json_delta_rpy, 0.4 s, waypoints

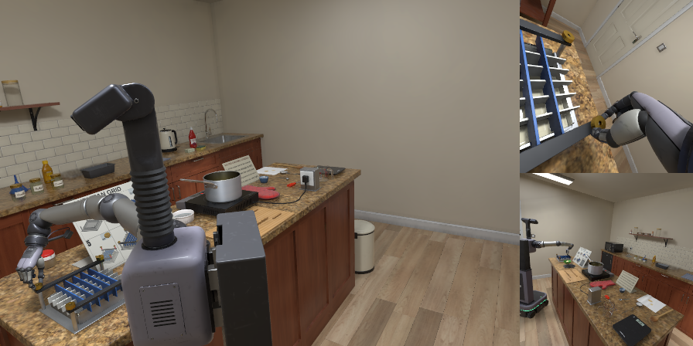R 525 -385 95, 0 0 -100, 21 98 0, 8, tips 13 24 104, 13 54 105, 6 36 57, -9 34 51. Base. Camera -100 666 657, -8 -96 -26, -99 11 -8

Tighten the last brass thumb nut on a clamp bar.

{"arm": {"position": {"x": -0.4, "y": -1.6, "z": -0.1}, "rotation": {"roll": -0.2, "pitch": -0.2, "yaw": -33.8}, "grip": 0.00, "thumb": {"thumb_x": 2.1, "thumb_y": 19.0, "thumb_z": -6.1}, "index": {"index_x": 3.0, "index_y": -18.7, "index_z": -6.8}, "middle": {"middle_x": 0.0, "middle_y": 0.0, "middle_z": -3.7}, "ring": {"ring_x": 0.0, "ring_y": 1.0, "ring_z": -2.6}}, "base": {"forward": -0.2, "left": -0.1, "turn_left": 0.0}}
